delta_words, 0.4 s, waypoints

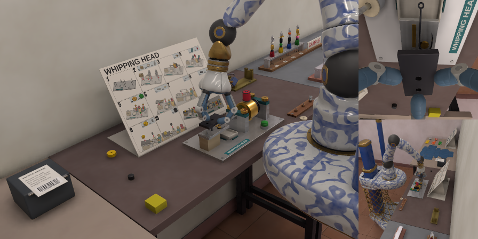R 42 492 951, -21 95 -22, 31 -14 -94, 32, tips 0 -29 134, 24 15 133, -13 7 127. Base. Camera 581, -4 45 89, 100 9 0

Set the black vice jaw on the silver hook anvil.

R left 2 down 1 tipaway 0 close 15t500511494i492488493m501500499 B500500500
